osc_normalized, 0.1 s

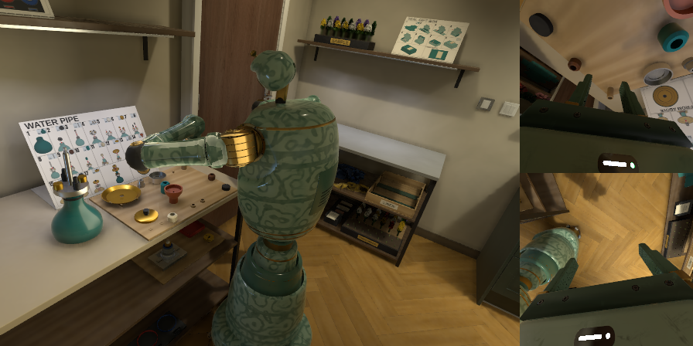R 192 -568 175, 0 0 -100, 0 -100 0, 110. L 459 32 140, 25 -27 -93, 74 67 0, 50. Base. Camera -384 918 716, 44 -78 -44, -83 -54 13

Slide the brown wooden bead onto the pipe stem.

[0.000, 0.000, 0.000, 0.000, 0.000, 0.000, -1.00, -0.020, -0.140, -0.056, -0.020, -0.017, -0.037, 0.08, 0.000, 0.000, 0.000]
